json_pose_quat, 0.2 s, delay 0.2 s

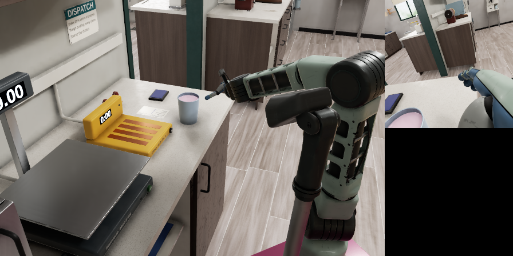R 821 31 158, 67 49 -56, 58 -81 -3, 81, tips 12 -31 89, 18 110 89, 3 111 91, -11 111 88, -26 104 71. Camera -257 630 753, 77 -37 -52, -43 -90 1
{"arm": {"position": [0.821, 0.031, 0.158], "rotation": [0.154, -0.843, -0.264, -0.443], "gripper": 0.081, "thumb": [0.012, -0.031, 0.089], "index": [0.018, 0.110, 0.089], "middle": [0.003, 0.111, 0.091], "ring": [-0.011, 0.111, 0.088], "little": [-0.026, 0.104, 0.071]}}

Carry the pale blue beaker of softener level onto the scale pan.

{"arm": {"position": [0.838, 0.026, 0.136], "rotation": [0.127, -0.859, -0.251, -0.428], "middle": [0.003, 0.110, 0.091], "little": [-0.026, 0.105, 0.070]}}
